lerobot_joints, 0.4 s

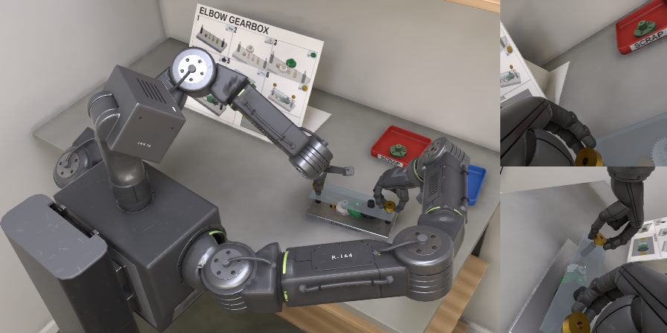R joints 102 56 -108 83 134 -73 -79, 517 -256 923, 0 0 -100, -12 99 0, 22, tips 13 22 105, 20 57 106, 5 56 106, -8 33 55, -18 32 50. L joints 120 -12 -120 90 93 -80 132, 474 -90 922, 0 -1 -100, -81 -59 0, 23, tips 12 -21 105, 20 -56 105, 6 -56 106, -8 -34 55, -18 -32 50. Torso joints 642. Base. Camera -303 -671 1909, 51 52 -69, 66 -75 -8
{"right_j1.pos": 102.1, "right_j2.pos": 55.7, "right_j3.pos": -108.2, "right_j4.pos": 83.0, "right_j5.pos": 134.1, "right_j6.pos": -72.6, "right_j7.pos": -79.1, "right_grip.pos": 27, "right_thumb_x.pos": 12.5, "right_thumb_y.pos": 22.2, "right_thumb_z.pos": 104.8, "right_index_x.pos": 20.0, "right_index_y.pos": 56.9, "right_index_z.pos": 105.7, "right_middle_x.pos": 5.0, "right_middle_y.pos": 55.8, "right_middle_z.pos": 105.9, "right_ring_x.pos": -7.9, "right_ring_y.pos": 33.4, "right_ring_z.pos": 55.4, "right_little_x.pos": -18.3, "right_little_y.pos": 32.4, "right_little_z.pos": 49.8, "left_j1.pos": 120.2, "left_j2.pos": -12.3, "left_j3.pos": -119.9, "left_j4.pos": 89.7, "left_j5.pos": 93.0, "left_j6.pos": -80.0, "left_j7.pos": 131.8, "left_grip.pos": 28, "left_thumb_x.pos": 12.1, "left_thumb_y.pos": -20.5, "left_thumb_z.pos": 104.9, "left_index_x.pos": 20.1, "left_index_y.pos": -56.1, "left_index_z.pos": 105.4, "left_middle_x.pos": 5.6, "left_middle_y.pos": -55.6, "left_middle_z.pos": 105.7, "left_ring_x.pos": -8.0, "left_ring_y.pos": -34.0, "left_ring_z.pos": 55.3, "left_little_x.pos": -17.6, "left_little_y.pos": -32.4, "left_little_z.pos": 49.8, "t1.pos": 642.3, "forward.pos": 0.0, "left.pos": 0.0, "turn_left.pos": 0.0}

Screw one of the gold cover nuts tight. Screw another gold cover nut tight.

{"right_j1.pos": 101.1, "right_j2.pos": 52.9, "right_j3.pos": -107.3, "right_j4.pos": 79.0, "right_j5.pos": 135.5, "right_j6.pos": -78.8, "right_j7.pos": -86.5, "right_grip.pos": 5, "right_thumb_x.pos": 13.9, "right_thumb_y.pos": 36.7, "right_thumb_z.pos": 100.6, "right_index_x.pos": 19.0, "right_index_y.pos": 49.6, "right_index_z.pos": 103.6, "right_middle_x.pos": 4.9, "right_middle_y.pos": 48.2, "right_middle_z.pos": 102.9, "right_ring_x.pos": -7.9, "right_ring_y.pos": 33.3, "right_ring_z.pos": 53.6, "right_little_x.pos": -17.3, "right_little_y.pos": 33.5, "right_little_z.pos": 47.9, "left_j1.pos": 122.2, "left_j2.pos": -16.2, "left_j3.pos": -122.7, "left_j4.pos": 85.2, "left_j5.pos": 100.7, "left_j6.pos": -81.4, "left_j7.pos": 135.4, "left_grip.pos": 8, "left_thumb_x.pos": 12.8, "left_thumb_y.pos": -22.8, "left_thumb_z.pos": 104.2, "left_index_x.pos": 20.2, "left_index_y.pos": -49.3, "left_index_z.pos": 105.5, "left_middle_x.pos": 5.2, "left_middle_y.pos": -52.4, "left_middle_z.pos": 104.7, "left_ring_x.pos": -8.0, "left_ring_y.pos": -34.1, "left_ring_z.pos": 55.7, "left_little_x.pos": -17.8, "left_little_y.pos": -32.8, "left_little_z.pos": 49.6, "t1.pos": 642.1, "forward.pos": 0.1, "left.pos": 0.0, "turn_left.pos": 0.0}
